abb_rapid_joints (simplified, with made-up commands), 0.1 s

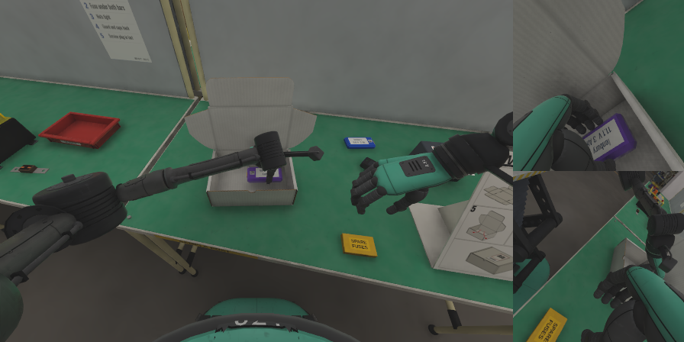R joints 57 96 -61 129 120 -61 -61, 314 -250 165, -2 -1 -100, 8 100 -1, 46, tips 15 17 124, 21 77 125, 4 77 125, -13 78 122, -28 80 110. L joints 61 18 -77 98 22 -87 75, 492 -35 63, 0 2 -100, -100 -3 0, 51, tips 15 -16 124, 21 -81 125, 4 -82 125, -12 -83 122, -28 -78 109. Torso joints 279. Base. Head 0 46. Camera 119 0 528, 63 0 -78, 0 -100 0
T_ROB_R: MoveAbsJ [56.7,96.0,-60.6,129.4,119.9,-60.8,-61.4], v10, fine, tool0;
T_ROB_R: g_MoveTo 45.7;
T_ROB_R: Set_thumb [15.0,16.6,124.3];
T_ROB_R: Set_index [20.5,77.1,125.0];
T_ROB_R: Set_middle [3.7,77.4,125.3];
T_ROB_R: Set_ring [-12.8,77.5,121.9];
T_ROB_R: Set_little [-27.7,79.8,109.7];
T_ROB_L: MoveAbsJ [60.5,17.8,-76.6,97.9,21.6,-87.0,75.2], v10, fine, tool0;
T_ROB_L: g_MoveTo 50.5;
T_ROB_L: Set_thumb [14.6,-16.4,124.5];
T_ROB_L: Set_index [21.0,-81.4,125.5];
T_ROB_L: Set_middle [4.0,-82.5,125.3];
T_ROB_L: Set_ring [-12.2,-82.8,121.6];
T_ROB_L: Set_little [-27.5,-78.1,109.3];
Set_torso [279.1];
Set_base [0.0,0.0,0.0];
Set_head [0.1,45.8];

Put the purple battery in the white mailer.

T_ROB_R: MoveAbsJ [56.7,96.1,-60.6,129.5,119.9,-60.7,-61.5], v10, fine, tool0;
T_ROB_R: g_MoveTo 46.1;
T_ROB_R: Set_thumb [15.3,16.0,124.4];
T_ROB_R: Set_index [20.5,77.3,125.0];
T_ROB_R: Set_ring [-12.8,77.6,121.9];
T_ROB_R: Set_little [-27.7,79.9,109.6];
T_ROB_L: MoveAbsJ [58.9,17.8,-78.5,95.6,19.7,-83.8,76.4], v200, fine, tool0;
T_ROB_L: g_MoveTo 35.5;
T_ROB_L: Set_thumb [15.4,-42.3,118.5];
T_ROB_L: Set_index [20.4,-64.9,123.4];
T_ROB_L: Set_middle [4.6,-76.2,124.3];
T_ROB_L: Set_ring [-11.9,-79.4,121.4];
T_ROB_L: Set_little [-27.5,-77.9,109.3];
